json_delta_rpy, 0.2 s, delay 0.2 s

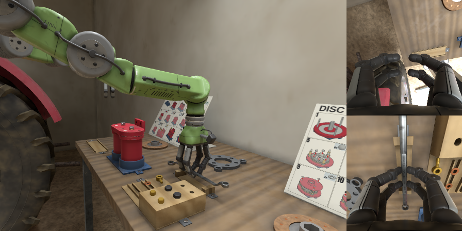R 595 -243 844, 0 0 -100, -100 0 0, 6, tips 18 -11 145, 18 11 146, -18 11 146, -18 -11 146. L 529 458 1032, 0 0 -100, -24 -97 0, 15, tips 19 15 131, 18 -16 131, -18 -15 131, -18 16 131. Base. Camera 195 -734 1109, 54 83 -14, 84 -54 2

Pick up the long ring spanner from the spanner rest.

{"right": {"position": {"x": -0.5, "y": 8.2, "z": 43.2}, "rotation": {"roll": 0.2, "pitch": 0.4, "yaw": 3.3}, "grip": 0.00}}
